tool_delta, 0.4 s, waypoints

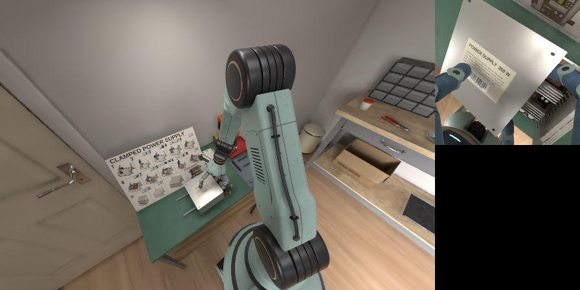R -34 669 368, -28 94 -20, 77 34 53, 103, tips 0 -59 147, 51 30 146, -51 30 146. Base. Camera 769, 0 73 68, 100 0 0

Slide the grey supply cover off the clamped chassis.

R500459508500500500499t500500500i500499500m499499500 B500500500
